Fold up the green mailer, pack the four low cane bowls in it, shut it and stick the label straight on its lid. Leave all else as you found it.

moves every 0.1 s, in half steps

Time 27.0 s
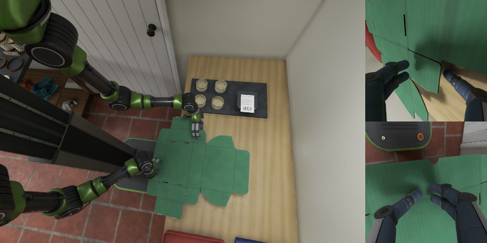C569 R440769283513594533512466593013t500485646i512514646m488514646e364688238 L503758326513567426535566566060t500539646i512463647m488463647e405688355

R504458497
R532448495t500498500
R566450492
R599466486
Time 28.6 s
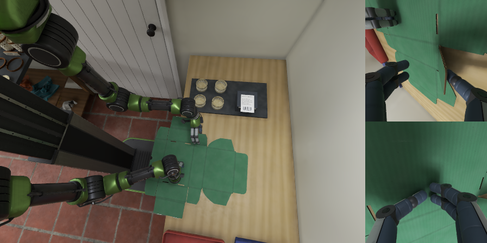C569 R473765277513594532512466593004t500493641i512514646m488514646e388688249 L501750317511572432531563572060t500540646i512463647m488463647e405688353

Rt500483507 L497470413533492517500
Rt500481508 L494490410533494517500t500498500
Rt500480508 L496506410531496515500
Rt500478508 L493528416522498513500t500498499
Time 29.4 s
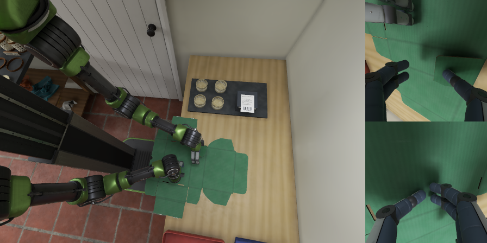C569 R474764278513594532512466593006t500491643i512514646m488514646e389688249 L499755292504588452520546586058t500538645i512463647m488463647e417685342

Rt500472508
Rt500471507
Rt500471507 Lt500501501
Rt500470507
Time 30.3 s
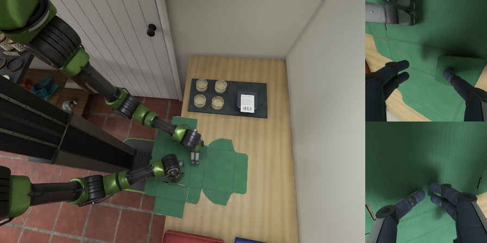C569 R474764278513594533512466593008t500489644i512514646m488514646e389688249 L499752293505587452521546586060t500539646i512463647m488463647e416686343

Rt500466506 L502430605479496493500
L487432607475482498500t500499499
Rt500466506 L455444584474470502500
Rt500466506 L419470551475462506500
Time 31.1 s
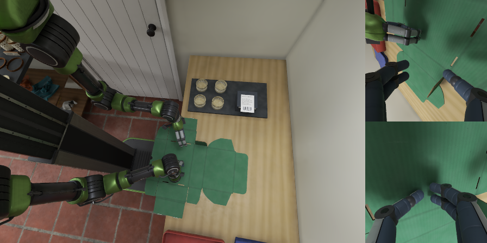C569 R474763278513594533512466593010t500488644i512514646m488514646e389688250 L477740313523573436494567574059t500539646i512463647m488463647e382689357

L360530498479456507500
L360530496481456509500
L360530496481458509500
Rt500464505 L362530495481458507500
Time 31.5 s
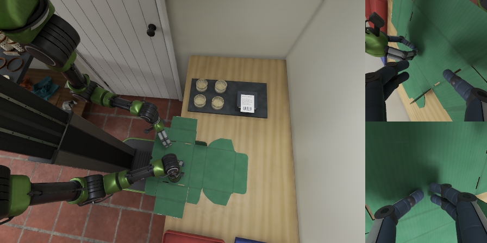C569 R474763278514594533512466593010t500487644i512514646m488514646e389688250 L454745313537568436473573562059t500539646i512463647m488463647e359682368

L368544498483466507500
L381566501488478504500
L411586500
L449594498
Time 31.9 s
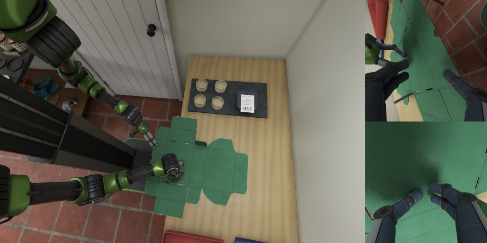C569 R474763279514593533512466593011t500486644i512514646m488514646e389688250 L433754314545564438463577552059t500539646i512463647m488463647e350673385

L493582493
L532554483
L546514481
Rt500466506 L536470484
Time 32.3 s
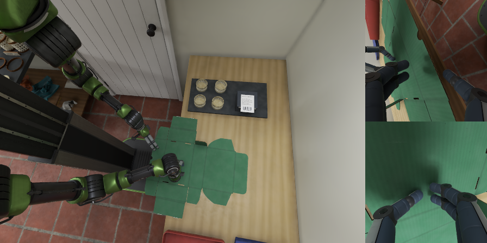C569 R474763279514594533512466593011t500486644i512514646m488514646e389688250 L434765312545563437463577551059t500539646i512463647m488463647e355676383

Rt500466506 L523442492
Rt500466506 L519426495502500502500
L529424493
Rt500467506 L543426489504502501500
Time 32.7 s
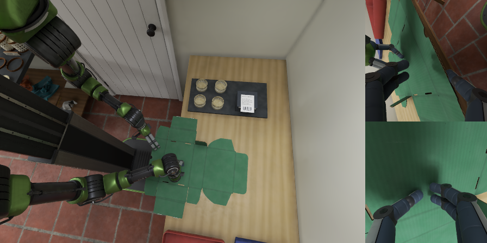C569 R474763279514594533512466593011t500486644i512514646m488514646e389688250 L437756311545564438462577552062t500541646i512463647m488463647e353676382

L557436487506510501500t500496500
L564448484510522498500
L570464481510534496500t500493499
L576478480511540492500t500492499
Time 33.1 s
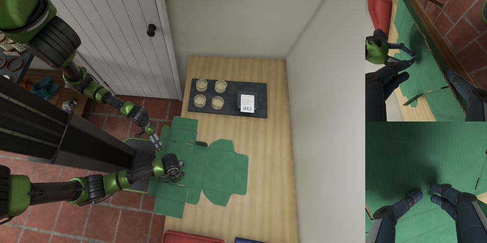C569 R474763278514594533512466593011t500486644i512514646m488514646e389688250 L446745309539567436468575558063t500543646i512463647m488463647e356679375

Rt500468506 L578494480511542490500t500492499
L576510480513542490500t500492499
L570524481515542490500
L562536482515542492500t500494500
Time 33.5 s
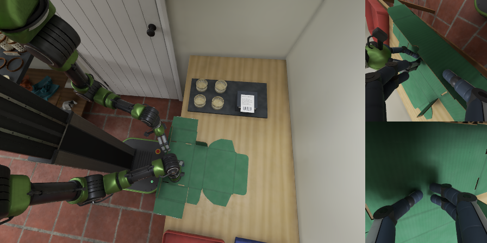C569 R474763278514594532512466593011t500486644i512514646m488514646e389688250 L457745306527569433486572568058t500537645i512463647m488463647e367685366

L548536486513536494500
Rt500469506 L531526489
Lt500501501
L509510493502504498500t500503501
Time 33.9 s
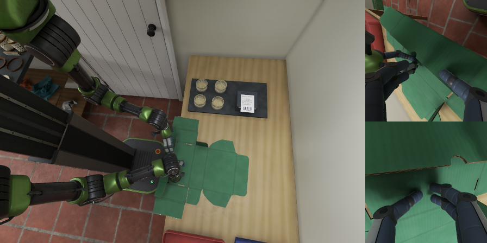C569 R474763278514594532512466593012t500485644i512514646m488514646e389688250 L462749305518573434498568574052t500532644i512463647m488463647e374687363

Lt500505501
Lt500507502
Rt500470506 Lt500508502
Lt500509502
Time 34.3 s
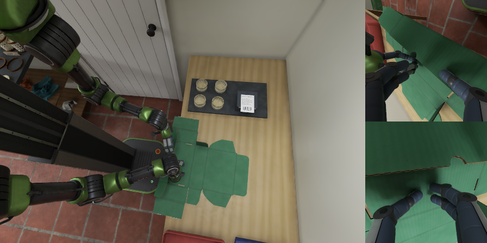C569 R474763278514594532512466593012t500485644i512514646m488514646e389688250 L462749305518573434499567574053t500533645i512463647m488463647e374687363

Lt500510501
Lt500511501
Rt500471505 Lt500512501
Lt500513501
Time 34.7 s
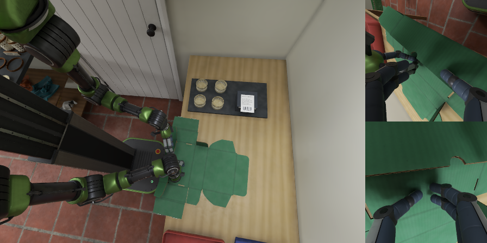C569 R474763278515593532512466593012t500485645i512514646m488514646e389688250 L462749305518573434499567574054t500534645i512463647m488463647e375687363

Lt500513501
Rt500471506 L508510497t500514501
Lt500515501
Lt500515501
Lt500516501
Lt500517501
Lt500517501
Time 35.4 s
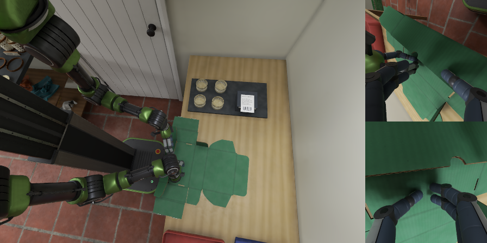C569 R474763278515593532512466593011t500486645i512514646m488514646e389688250 L462749305518573434499568574056t500535645i512463647m488463647e375687363

Lt500518501
Lt500518501
Lt500519501
hold
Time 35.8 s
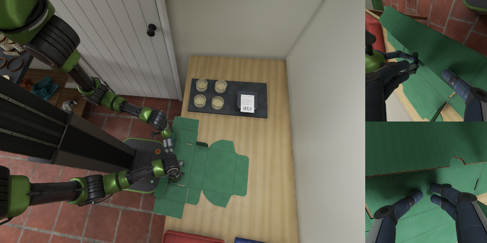C569 R474763278515593532512466593011t500486645i512514646m488514646e389688250 L462749305518573434499568574057t500536646i512463647m488463647e375687363

Lt500519500
Lt500519500
Lt500520500
hold
Lt500520499
Lt500521499
hold
L504512501498498500500
L493496507494488503500t500521499
L476482518489476506500
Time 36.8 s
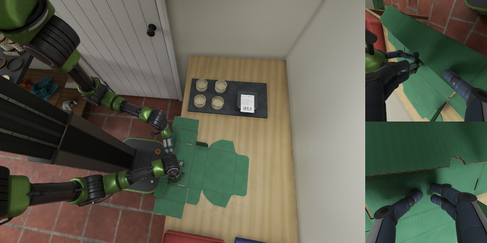C569 R474763278514593532512466593011t500486645i512514646m488514646e389688250 L462748305519572433498568573061t500541645i512463647m488463647e374687363

L456482531487466506500
L441492540485462508500t500509499
L431504549487460508500t500501500
L434512555492460511500t500495501
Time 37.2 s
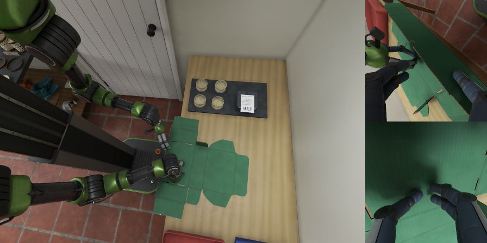C569 R474763278514594532512466593011t500486645i512514646m488514646e389688250 L454746311530568433480573565077t500557645i512463647m488463647e361683367

Rt500470505 L461520571504466514500t500486501
L495528584517472518500t500485501
L521534594526478522500t500488500
L535534592528484522500
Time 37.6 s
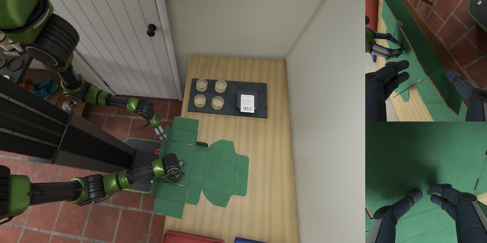C569 R474763278514594532512466593012t500486644i512514646m488514646e389688250 L450749324535574443463567564062t500542646i512463647m488463647e355681363

L548522563523496517500
Rt500470506 L564508531514512510500
L565500500507528505500t500499500
L558498485502538502500
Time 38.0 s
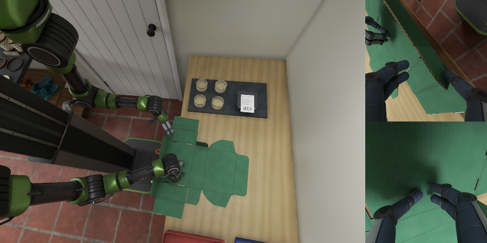C569 R474763278514594532512466593011t500486644i512514646m488514646e389688250 L458752332527582449460558571060t500540646i512463647m488463647e366685358

L549498474502546500500
L541498467500548500500
L537500462500548500500
L532500457500548500500t500499500
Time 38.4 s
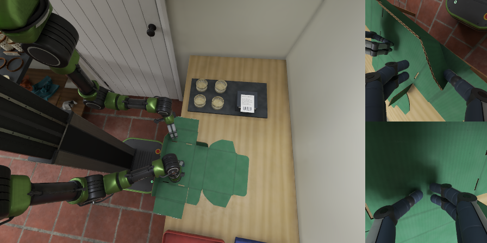C569 R474763278514594532512466593011t500486644i512514646m488514646e389688250 L465752328513582444481558579060t500539646i512463647m488463647e377688357

L525502452500548500500
L518502449500548500500
L512502446500548500500
L505504443500546500500t500498500
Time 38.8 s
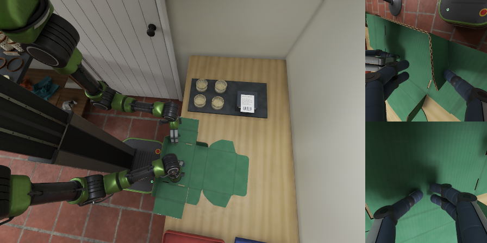C569 R474763278514594532512466593011t500486644i512514646m488514646e389688250 L468752320497582443503557582060t500539646i512463647m488463647e386689356

L496508434500534500500
L490512427500520500500
L489512443
L495508466
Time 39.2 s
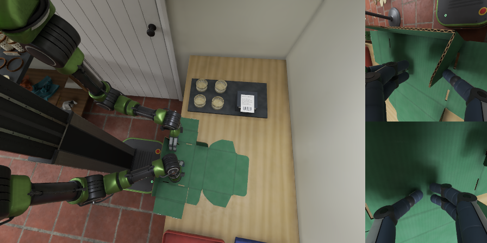C569 R474763278514594532512466593011t500486644i512514646m488514646e389688250 L466753309488582444516557581059t500538646i512463647m488463647e390689356

hold
hold
hold
Lt500500499
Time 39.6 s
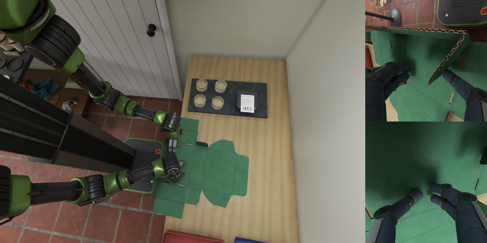C569 R474763278514594532512466593011t500486644i512514646m488514646e389688250 L466754308488582444516557580059t500538646i512463647m488463647e390689356

hold
L502502498
L503502495
Lt500500501
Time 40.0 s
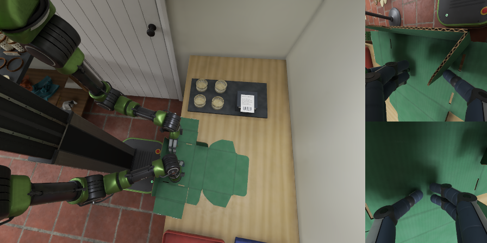C569 R474763278514594532512466593011t500486644i512514646m488514646e389688250 L466754308489582444516557580059t500538645i512463647m488463647e390689356

hold
Lt500500501
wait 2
L482512476500496500500
L463522455500488500500
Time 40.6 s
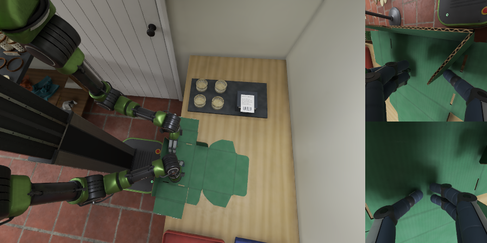C569 R474763278514594532512466593011t500486644i512514646m488514646e389688250 L466754307489582444516557580060t500539646i512463647m488463647e390689356

L439526445500478500500
L432522452500472500500
L447514470500478500500
L472508486
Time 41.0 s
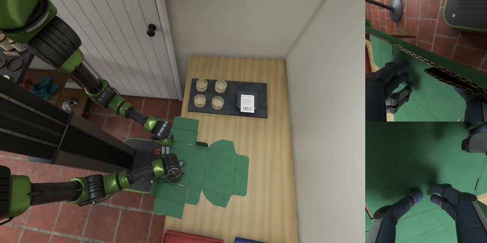C569 R474763278514594532512466593011t500486644i512514646m488514646e389688250 L456758299496582443505557582060t500539646i512463647m488463647e384689360

hold
L500502498498498502500
Lt500499499
hold
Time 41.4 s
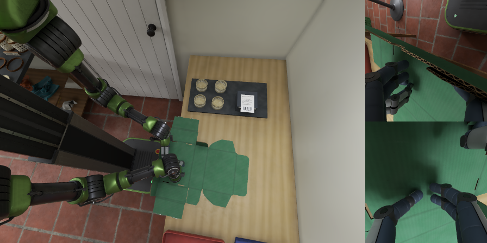C569 R474763278514594532512466593011t500486644i512514646m488514646e389688250 L455758299497582443503558582059t500538645i512463647m488463647e383689361

L502502498500500500500
hold
L520496509500508500500t500492500i500508500m500508500
L553490526500524500500t500488501i500512500m500512500
L572472547504530499500i500512500m500512500
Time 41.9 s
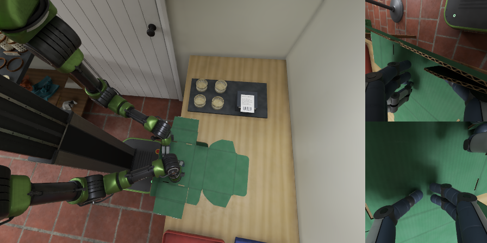C569 R474763278514594532512466593011t500486644i512514646m488514646e389688250 L457757300495582442507558581047t500532645i512468647m488468647e385689359

L567448564508526499500t500493499i500506499m500506499
L549430569514514498500t500483495i500513497m500513497
L539418565520506497500t500475490i500520494m500520494
L554426546528502496500t500482493i500515496m500515496
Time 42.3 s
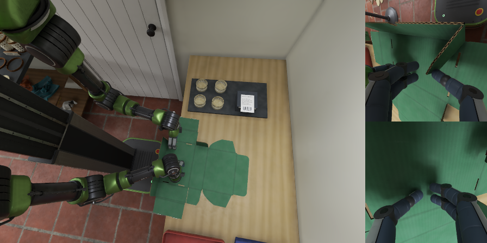C569 R474763278514594532512466593011t500486644i512514646m488514646e389688250 L466747311490585448517553583013t500513641i512483644m488483644e389689356

L587446525534500495500t500512505i500492503m500492503
L618466506538500494500t500519507
L635480497540498494500
L640494490536500494500i500495501m500495501
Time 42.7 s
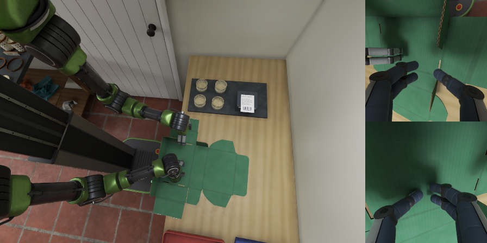C569 R474763278514594532512466593011t500486644i512514646m488514646e389688250 L483740315493594466518535592029t500523645i512477647m488477647e405688350

L637512485523500494500t500502501
L611520483
L569516489
hold
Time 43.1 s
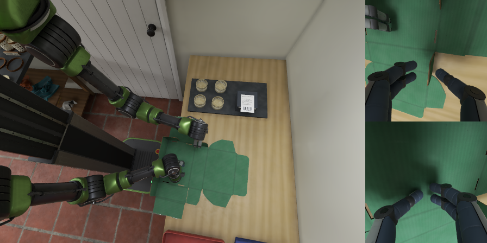C569 R474763278514594532512466593011t500486644i512514646m488514646e389688250 L502742312494597476519525595033t500525646i512476647m488476647e422684342

hold
hold
hold
L500502498
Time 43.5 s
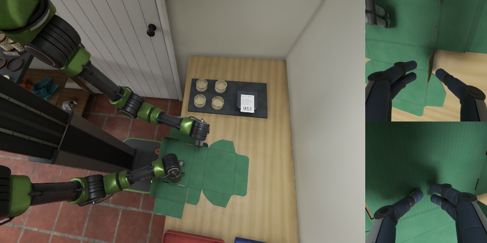C569 R474763278514594532512466593011t500486644i512514646m488514646e389688250 L503742312495597476519525595033t500525646i512476647m488476647e423683342

Rt500469505
L500502498
L500502498
Rt500469506
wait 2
L500512500t500494500i500506500m500506500
L500524502
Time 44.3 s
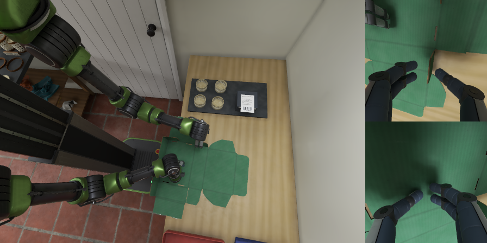C569 R474763278514594532512466593011t500486644i512514646m488514646e389688250 L503743312495597476519525595027t500523646i512478647m488478647e423684342

L501534504t500494500
L501538504t500494500i500506500m500506500
L503538504t500494500i500506500m500506500
L503536504t500494500i500506500m500506500
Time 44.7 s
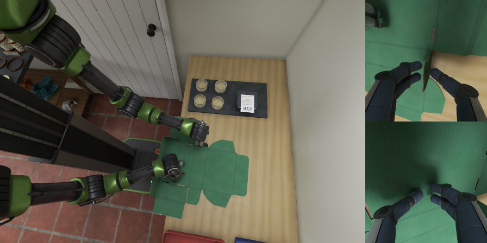C569 R474763278514594532512466593011t500486644i512514646m488514646e389688250 L503749313495597476519525595013t500515646i512485647m488485647e423684342

L502524502t500494500i500506500m500506500
Lt500494500i500506500m500506500
L500504500t500494500i500506500m500506500
L500502500t500494500i500506500m500506500
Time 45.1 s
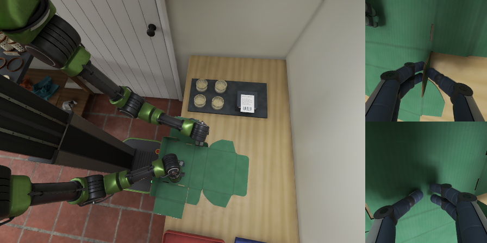C569 R474763278514594532512466593011t500486644i512514646m488514646e389688250 L503752314495597476519525595002t500509646i512491647m488491647e423683342

Lt500497499i500503499m500503499
Lt500492495i500506496m500506496
Lt500487492i500510494m500510494
Lt500485492i500511495m500511495
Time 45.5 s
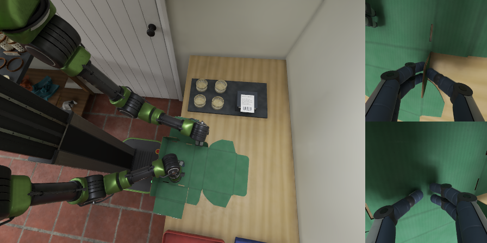C569 R474763278514594532512466593011t500486644i512514646m488514646e389688250 L503752314495597476519525595000t500507645i512492646m488492646e423683342

Lt500486493
hold
Li500511495m500511495
L498498498t500487494
L488496500
L474492500
L462492500501500496500
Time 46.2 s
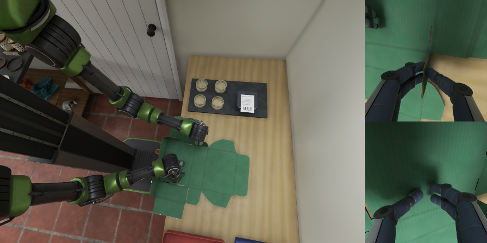C569 R474763278514594532512466593011t500486644i512514646m488514646e389688250 L502751314496597476519525595000t500507645i512492646m488492646e422684343

L453494499499500494500
L449498500499500492500
L448504502499498492500
L450510502499494492500
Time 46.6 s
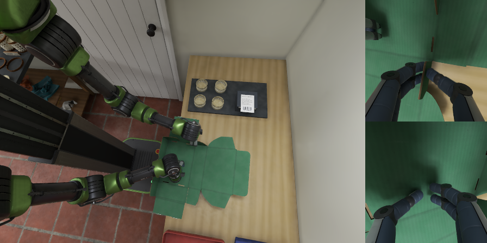C569 R474763278514594532512466593011t500486644i512514646m488514646e389688250 L495751314500597475520524595000t500507645i512492646m488492646e413687346

L449514500499490492500
L451520496497484492500
L452524493495478495500
L456530493495472495500
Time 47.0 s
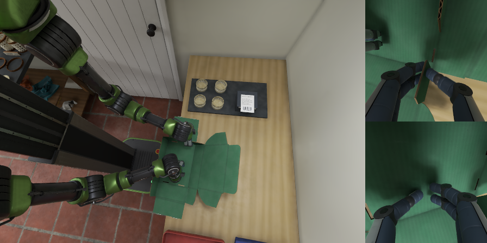C569 R474763278514594532512466593011t500486644i512514646m488514646e389688250 L488753314508596474514525596000t500507645i512492647m488492646e404688349

L458534492495470495500
L464536491495470495500
L468536491493472495500
L476530492495478497500
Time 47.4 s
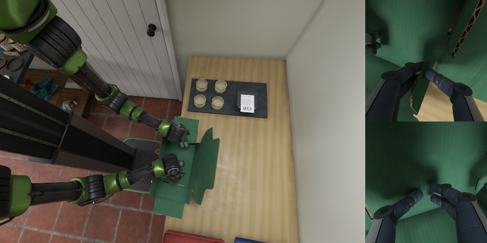C569 R474763278514594532512466593011t500486644i512514646m488514646e389688250 L483758312517595473499528596000t500506644i512492647m488491646e399689351

L483526495496486499500
L488526498
L492528499t500489495i500513494m500513495
L492530499
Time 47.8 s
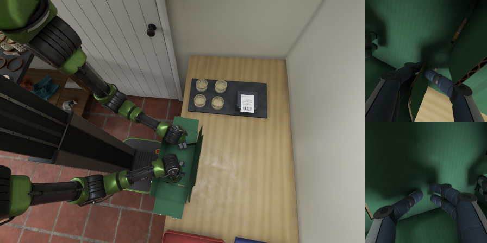C569 R474763278514594532512466593011t500486644i512514646m488514646e389688250 L481761312520594472494529595000t500505644i512491647m488491646e398689352

L494532499
L496532499
Rt500470506 L496532499
L496530499t500492497i500515493m500514494
